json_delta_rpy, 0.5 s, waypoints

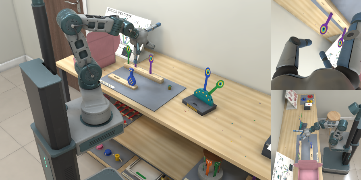R 528 188 250, 74 19 -64, -13 98 14, 43, tips 0 -31 158, 124 0 138, 0 31 158, -124 0 138. Base. Camera -448 -992 973, 50 66 -56, 80 -60 -1

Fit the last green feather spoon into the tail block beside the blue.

{"arm": {"position": {"x": -17.6, "y": 191.3, "z": -58.4}, "rotation": {"roll": -8.1, "pitch": -0.3, "yaw": 3.0}, "grip": 0.28, "index": {"index_x": 0.2, "index_y": 0.0, "index_z": -0.3}, "middle": {"middle_x": 0.0, "middle_y": -0.1, "middle_z": -0.4}, "ring": {"ring_x": -0.3, "ring_y": 0.0, "ring_z": -0.3}}}
